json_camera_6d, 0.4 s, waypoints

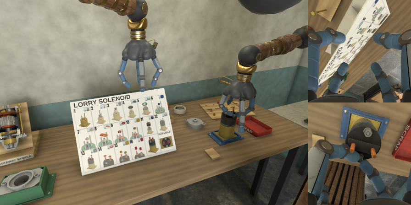R 379 63 836, -2 90 44, 98 10 -16, 8, tips 0 -14 163, 135 0 166, 0 14 162, -135 0 166. L -56 -82 751, 3 90 43, 99 -9 13, 83, tips 0 51 179, 52 0 179, 0 -51 178, -52 0 179. Base. Camera 569, -3 -90 -43
{"right": {"position": [0.379, 0.063, 0.836], "rotation": [0.192, -0.428, 0.883, 0.981, 0.103, -0.163], "gripper": 0.008, "thumb": [0.000, -0.014, 0.163], "index": [0.135, 0.000, 0.166], "middle": [0.000, 0.014, 0.162], "ring": [-0.135, 0.000, 0.166]}, "left": {"position": [-0.056, -0.082, 0.751], "rotation": [-0.158, -0.423, 0.892, 0.987, -0.091, 0.132], "gripper": 0.083, "thumb": [0.000, 0.051, 0.179], "index": [0.052, 0.000, 0.179], "middle": [0.000, -0.051, 0.178], "ring": [-0.052, 0.000, 0.179]}, "base": [0.000, 0.000, 0.000]}

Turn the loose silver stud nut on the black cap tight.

{"right": {"position": [0.380, 0.064, 0.836], "rotation": [-0.362, -0.393, 0.845, 0.932, -0.183, 0.314], "gripper": 0.016, "thumb": [0.000, -0.018, 0.162], "index": [0.138, 0.000, 0.164], "middle": [0.000, 0.018, 0.162], "ring": [-0.138, 0.000, 0.164]}, "left": {"position": [-0.057, -0.081, 0.751], "rotation": [-0.158, -0.422, 0.892, 0.987, -0.091, 0.132], "gripper": 0.083, "thumb": [0.000, 0.051, 0.179], "index": [0.051, 0.000, 0.179], "middle": [0.000, -0.051, 0.178], "ring": [-0.052, 0.000, 0.179]}, "base": [0.000, 0.000, 0.000]}
